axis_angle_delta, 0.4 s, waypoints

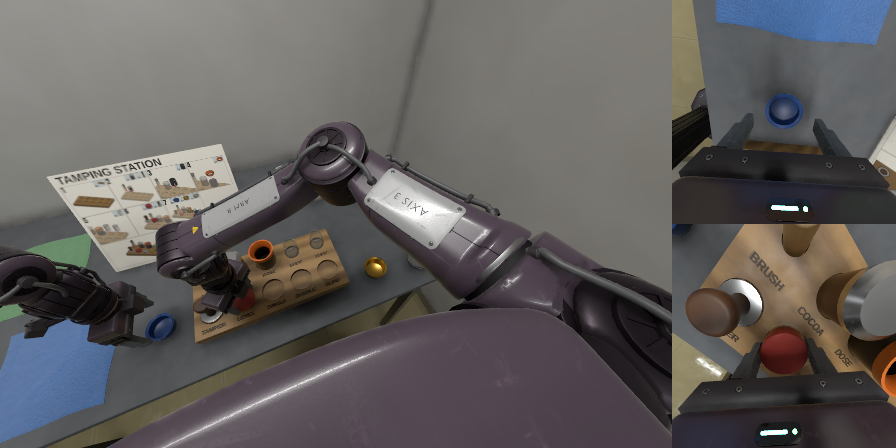R 389 146 49, 0 0 -100, 80 -60 0, 61. L 400 361 77, 0 1 -100, 100 5 0, 86. Base. Camera 123 -23 655, 54 -21 -81, -36 -93 0

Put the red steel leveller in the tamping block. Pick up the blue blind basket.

right position: 0.0 0.0 -0.1; rotation: 0.44 0.88 0.17 0.3; gripper: 7.3
left position: 0.0 0.0 0.0
base: 0.0 0.0 0.0
